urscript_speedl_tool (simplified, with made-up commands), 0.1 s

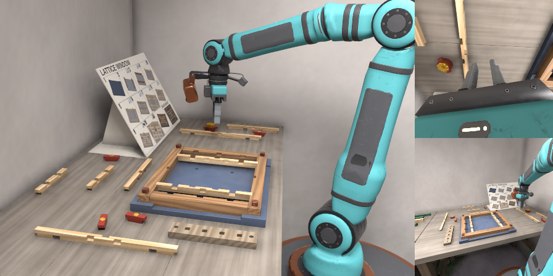R 44 382 1332, 0 100 -2, 10 -2 -99, 28. Camera 1264, 1 32 95, 100 -4 0

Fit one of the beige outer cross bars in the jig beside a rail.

speedl(in_tool([0.023, -0.106, 0.091, 0.02, -0.01, 0.57]), a=5)
rq_move(191)
